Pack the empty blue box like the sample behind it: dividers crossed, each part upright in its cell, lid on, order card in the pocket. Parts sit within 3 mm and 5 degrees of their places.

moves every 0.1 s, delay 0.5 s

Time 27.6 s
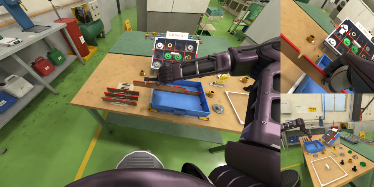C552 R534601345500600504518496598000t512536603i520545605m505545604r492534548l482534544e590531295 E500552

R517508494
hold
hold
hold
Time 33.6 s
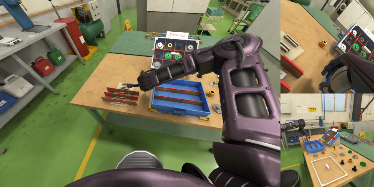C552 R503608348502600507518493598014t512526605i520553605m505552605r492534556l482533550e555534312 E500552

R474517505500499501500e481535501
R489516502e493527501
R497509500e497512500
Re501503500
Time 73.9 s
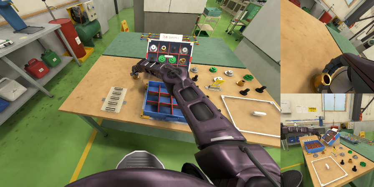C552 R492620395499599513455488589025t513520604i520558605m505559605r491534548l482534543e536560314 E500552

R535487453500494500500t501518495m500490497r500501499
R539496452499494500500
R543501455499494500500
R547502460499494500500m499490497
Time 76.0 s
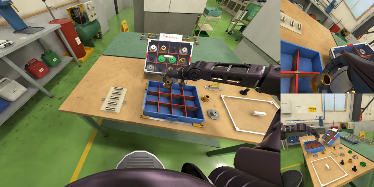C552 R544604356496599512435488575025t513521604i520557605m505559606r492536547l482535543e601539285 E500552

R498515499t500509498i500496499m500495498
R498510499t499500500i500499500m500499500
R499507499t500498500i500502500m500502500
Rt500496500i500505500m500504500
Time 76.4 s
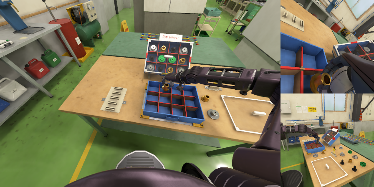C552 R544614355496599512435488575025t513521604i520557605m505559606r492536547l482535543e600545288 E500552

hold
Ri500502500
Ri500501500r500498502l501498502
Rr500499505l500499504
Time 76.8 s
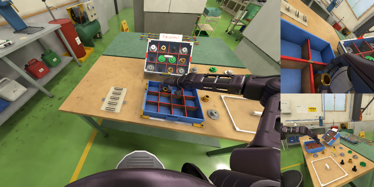C552 R544620356496599512435488575027t513519605i520558605m505560606r492536547l482535543e599548289 E500552

Rm501500500r500499504
Rl500500502
R499500499r500500502l500500503
hold
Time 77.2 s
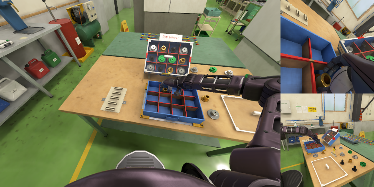C552 R544621356496599512435488575034t513516605i520562605m505563606r492535547l482534543e599548289 E500552

Rr500500502
Rr500500502l500500501
hold
R499498499r500500502
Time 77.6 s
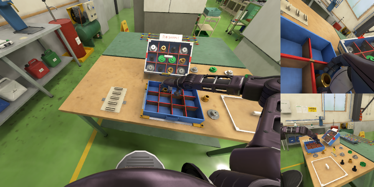C552 R544621356496599512435488575034t513516605i520562605m505563606r492534552l482533547e599548289 E500552

R499490499l501499501
R499479499
R499464499
R499456499
R499459499
R498470499500500499500
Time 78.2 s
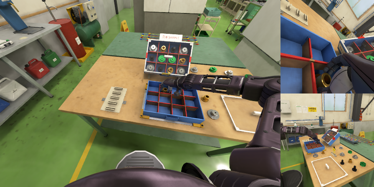C552 R544621355496599512435488575034t513516605i520562605m506563606r492534555l482533549e600548288 E500552

R498484500
R499494500
R499499499
hold
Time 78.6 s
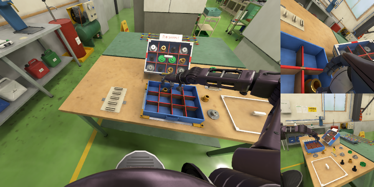C552 R544607356496599513436488575034t513516605i520562605m506563606r492534556l482532550e601541285 E500552

hold
B500498501
B501492502
B502484505
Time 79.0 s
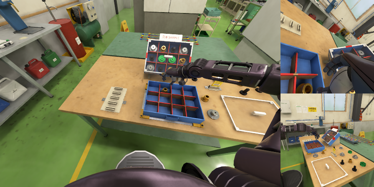C552 R544601356496599513435488575034t513516605i520562605m506563606r492534556l482532550e602539285 E500552

B502475507
B503467510
B504460512
B505454514
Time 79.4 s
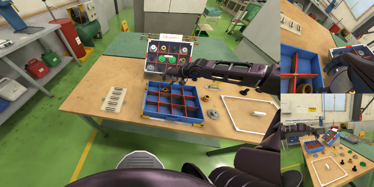C552 R544601356497599513435488575034t513516605i520562605m506563606r492534556l482532550e602539285 E500552

B505449515
B506444517
B507441518
B507440518
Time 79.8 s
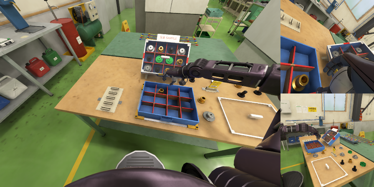C552 R544601356496599513435488575034t513516605i520562605m506563606r492534556l482532550e600539284 E500552

B507439519
B506440518
B506442518
B506445517
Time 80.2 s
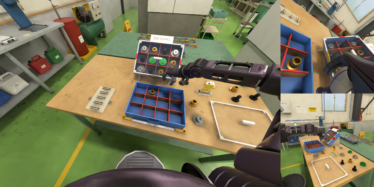C552 R544601356496599513435488575034t513516605i520562605m506563606r492534556l482532550e602539285 E500552

B506449516
B505455513
B504461511
B503468510
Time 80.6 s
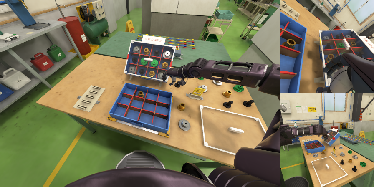C552 R544601356496599513435488575034t513516605i520562605m506563606r492534556l482532550e599539284 E500552

B502476508
B501485505
B501492502
hold
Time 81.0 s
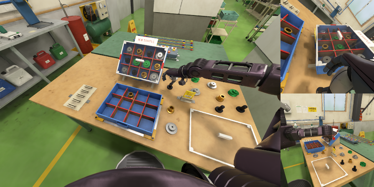C552 R543601355496599512435488575034t513516605i520562605m506563606r492534556l482532550e601539285 E500552

hold
hold
hold
R503500505499502501500
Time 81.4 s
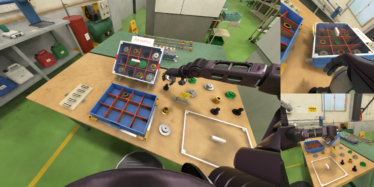C552 R543601356496599512435488575034t513516605i520562605m506563606r492534556l482532550e601539285 E500552

R506502512499504501500t500503500i500497501m500496500
R510514520498506502500t500505499i500499500m500497499
R512526524497507502500t500503500i500498500m500497500
R510529520497506502500t500506499i500497499m500496499r500500499
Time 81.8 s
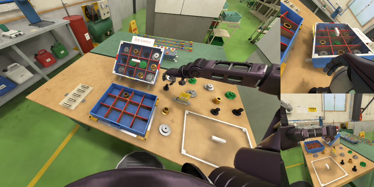C552 R544601356496599513435488575034t513516605i520562605m506563606r492534556l482532550e602539285 E500552

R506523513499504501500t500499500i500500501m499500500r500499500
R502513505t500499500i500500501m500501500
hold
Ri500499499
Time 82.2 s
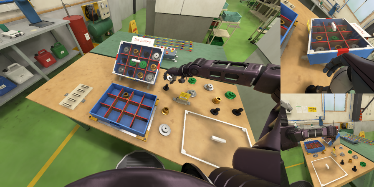C552 R548606362495599510441489580028t513519604i520561605m505560605r492534556l482532550e599542288 E500552

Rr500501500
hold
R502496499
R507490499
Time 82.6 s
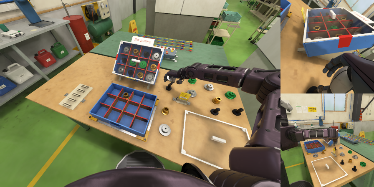C552 R549613366494599509444489582027t513520604i520560606m505560605r492533556l482532550e597546291 E500552

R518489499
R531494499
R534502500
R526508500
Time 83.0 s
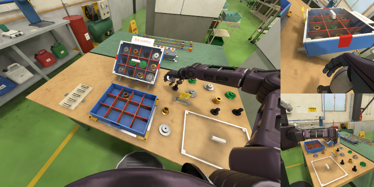C552 R550612366494599509444489582027t513519604i520559605m505560605r492534556l482532550e598546290 E500552

R513508500
R504505499
R500501499e500497501
Re500497501
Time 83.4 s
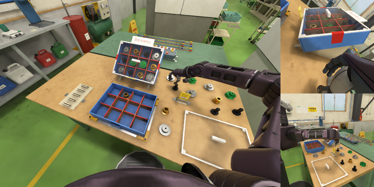C552 R561611366494599509444489582027t513519604i520559605m505560605r492534556l482532550e601548286 E500552

R499499499500501500500
R499500499
hold
R500500499
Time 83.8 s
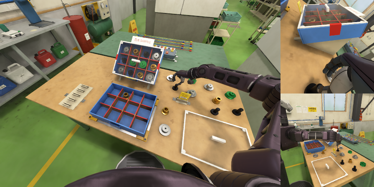C552 R564613366494599509444489582027t513519604i520559605m505560605r492534556l482532550e602550285 E500552

R503503499
R506507499
R506511500
R504513500t500504500i500496500m500495500
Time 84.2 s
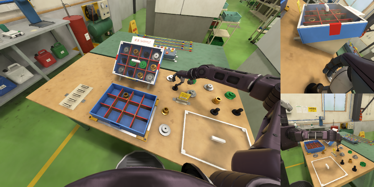C552 R564613366494599509445489583027t513519604i520559605m505560605r492534556l482532550e602549285 E500552

R501513500
R499512499t500504500i500496500m500495500
R499507499t500503500i500496500m500495500
Rt500503500i500496500m500495500
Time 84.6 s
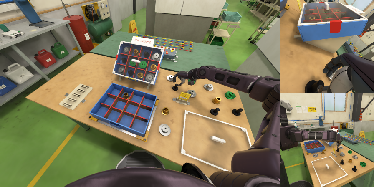C552 R566616366494599509445489583027t513520604i520559605m505560605r492534556l482532550e602551285 E500552

Rt500503500i500496500m500497500
Rt500501500i499500500m500499499
Rt500507498i499498499m500496498r500500499l500501499
Rt501512496i499495498m499494497r500500497l500500498
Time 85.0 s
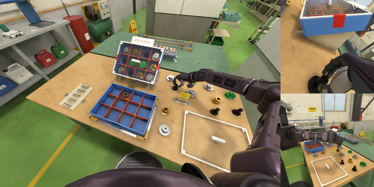C552 R566621366494599509445490583017t513524604i520554605m505554605r492534556l482532550e602554285 E500552

R499499499t501514496i499494498m499493497
Ri499493498m499492497r500500498l501500498
Rm500492497r500500498l501500498
Rr500500498
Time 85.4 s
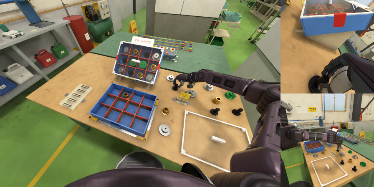C552 R566621366494599509445489583015t513525604i520553605m506552605r492534555l482533550e602554286 E500552

Rr500500498l500500498
R499498499
Rt500513496r500500498l500500498
hold
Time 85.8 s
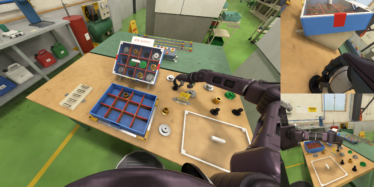C552 R566621366494599509445489583013t513526604i520552605m505552605r492534552l483533547e602554285 E500552

Rm500493497r500500498l500501498
hold
hold
R499487499r499501499l500501500
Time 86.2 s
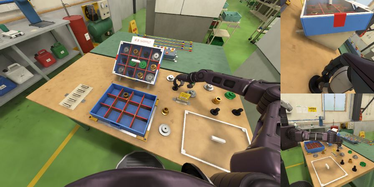C552 R566621366494599509445490583013t513526604i520552605m505551605r492534550l482533545e602554285 E500552

R497474499
R491458496
R482451491e504472494
R468458484e502471495
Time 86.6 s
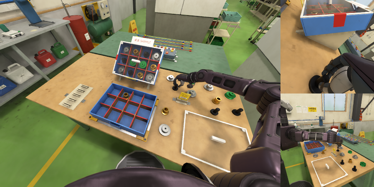C552 R566620366494599509445489583013t513526604i520552605m505552605r492534548l482534543e602554285 E500552

R455472477500501500500e498474499
R446488474500502500500
R443496473
R442500473499502500500
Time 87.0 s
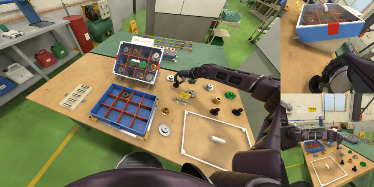C552 R563607365494599509445489583013t513526604i520552605m505552605r491535548l482534543e603547283 E500552

R442500475
R441500477
R440500479500502501500
R440500481e467505530
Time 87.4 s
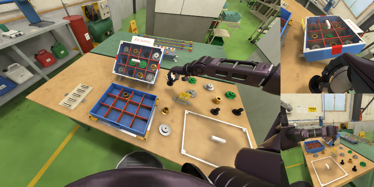C552 R544600356495599509446489584013t513526604i520552605m505552605r491535548l482534543e601538285 E500552

R439501482500502501500e462502531
R439500484e455502531
R439501486500502500500e451503529
R438500488e445505527
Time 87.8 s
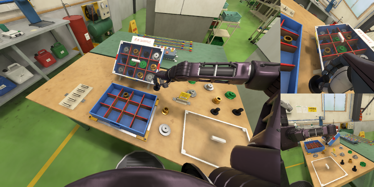C552 R522600347495599509448490585013t513526604i520552605m505552605r491535548l482534543e594539294 E500552

R439500488e444504522
R438499489500501500500e440502518
R439500490500502500500e440504514
R438500491e437504509
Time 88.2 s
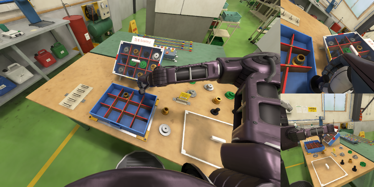C552 R498601341495599509450490586013t513526604i520552605m505552605r491535548l482534543e576541306 E500552

R440501492501501501500
R452500493501501501500
R465498495
R482499497
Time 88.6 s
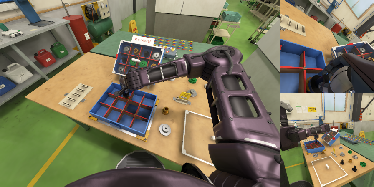C552 R471601337495600508452490587013t513526604i520552605m505552605r491535548l482534543e553542314 E500552

R493499498500500500500
R500499499
hold
hold
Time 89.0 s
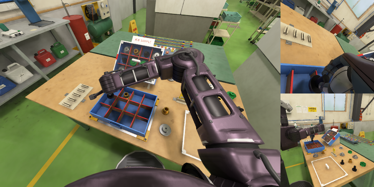C552 R453601335495599509453490588013t513526604i520552605m505552605r491535548l482534543e535544315 E500552

hold
hold
R501500499
hold
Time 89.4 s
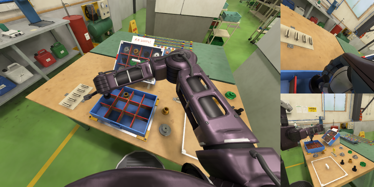C552 R453601334495599509453490588013t513526604i520552605m505552605r491535548l482534543e533544314 E500552

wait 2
R499509499
R498519499
R498529499
R499532499e501537499
R500527499e502538498
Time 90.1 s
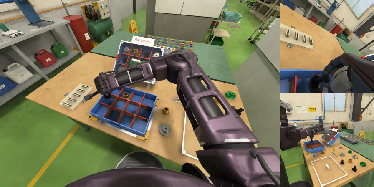C552 R453602334495599509453490588013t513526604i520552605m505552605r491535548l482534543e533545315 E500552

R500519499t500510497i500496499m500495498r500501500l500501499e502526498
R500512499t500503499i500499499m500498499l500501500e500514498
R500508499t500499500i500501500m500501500r500499500l500499500
R500504499t500497500i499503500m500503500r500499500l500499500
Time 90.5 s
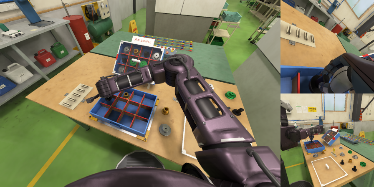C552 R453610335495599509453490588013t513526604i520552605m505552605r491535548l482534543e532553315 E500552

Rt500497500i500503500m500503500
hold
Rt500499500m500502500r500500501l501500501
Ri500501500m500502500r500500505l501499503
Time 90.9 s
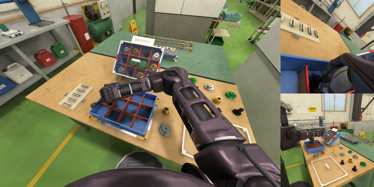C552 R453618335495599509453490588015t513525604i520553605m505553605r491535548l482535543e533562314 E500552

R502495499
R507486499500501500500i500501501r500500503l500499504
R520481498t500489501i500512501m500511500r500500502
R537482497501502499500t500489500r500500502l500500503
